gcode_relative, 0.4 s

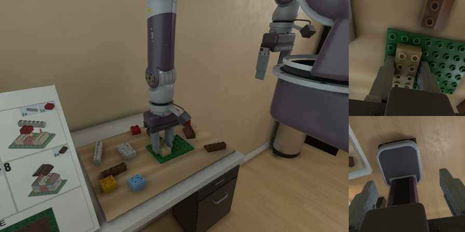R 330 -115 228, 0 0 -100, 0 -100 0, 94. L 391 260 30, 0 0 -100, 7 -100 0, 37. Base. Camera -39 471 379, 77 -45 -45, -51 -86 1

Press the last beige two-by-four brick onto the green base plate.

T2 G91 G1 X8.8 Y-5.3 Z34.3 A-0.1 B0.1 C-1.5 S36.6
